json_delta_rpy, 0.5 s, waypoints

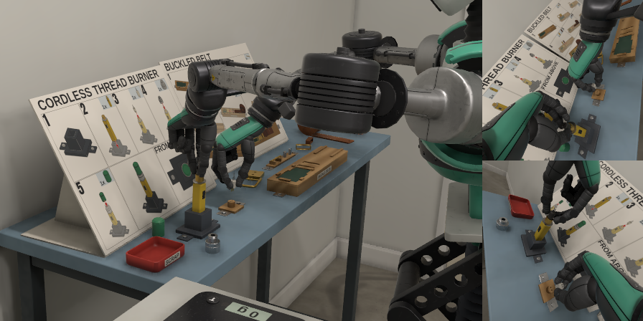R 497 8 62, -1 0 -100, 87 49 -1, 3, tips 15 36 124, 24 55 125, 6 54 126, -10 43 56, -22 42 51. L 522 139 130, 0 0 -100, -63 78 0, 9, tips 15 -33 124, 24 -60 125, 6 -54 125, -10 -40 66, -22 -40 59. Camera 92 1262 530, 28 -91 -31, -95 -31 3

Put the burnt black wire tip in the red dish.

{"right": {"grip": 0.00, "thumb": {"thumb_x": 0.0, "thumb_y": 8.3, "thumb_z": -2.2}, "index": {"index_x": -0.9, "index_y": -3.3, "index_z": -1.1}, "middle": {"middle_x": 0.0, "middle_y": -5.8, "middle_z": -2.8}, "ring": {"ring_x": -0.1, "ring_y": 0.2, "ring_z": -0.2}, "little": {"little_x": 0.4, "little_y": 0.1, "little_z": 0.1}}, "left": {"position": {"x": 0.7, "y": 5.3, "z": 12.9}, "grip": 0.06, "thumb": {"thumb_x": 0.0, "thumb_y": 0.8, "thumb_z": 0.1}, "index": {"index_x": -0.3, "index_y": 8.2, "index_z": 0.8}, "middle": {"middle_x": 0.0, "middle_y": -0.1, "middle_z": 0.2}, "ring": {"ring_x": 0.0, "ring_y": 0.0, "ring_z": 0.2}, "little": {"little_x": 0.2, "little_y": 0.1, "little_z": -0.6}}}
